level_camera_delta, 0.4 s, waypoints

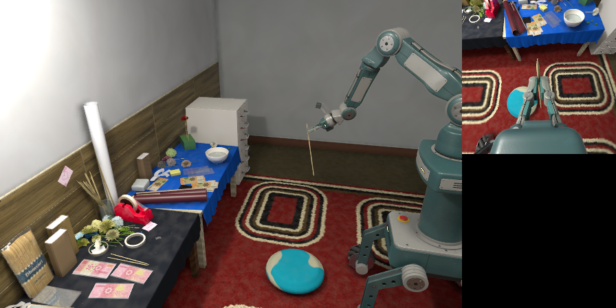R 362 663 1564, -79 56 23, 28 0 96, 3. Base. Camera 1034, -2 44 90, 100 4 0

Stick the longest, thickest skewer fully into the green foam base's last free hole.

R500500501500500500497 B500373499
